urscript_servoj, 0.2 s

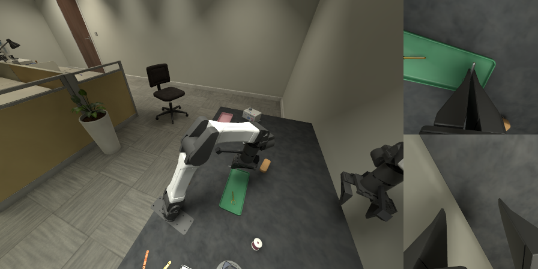R joints 0 26 71 84 88 -1, 399 -296 127, -2 3 -100, -1 100 3, 75. L joints 33 23 85 73 96 -40, 366 157 93, 5 10 -99, 95 29 8, 3. Camera -88 46 657, 65 42 -63, 54 -84 0
servoj([-0.0036, 0.4550, 1.2425, 1.4598, 1.5374, -0.0128]) # right
rq_move(0) # right
servoj([0.5758, 0.3943, 1.4830, 1.2823, 1.6835, -0.6906]) # left
rq_move(246) # left

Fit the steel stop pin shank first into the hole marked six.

servoj([0.6517, 0.4661, 1.3201, 1.3574, 1.6579, -0.5305]) # left
rq_move(255) # left
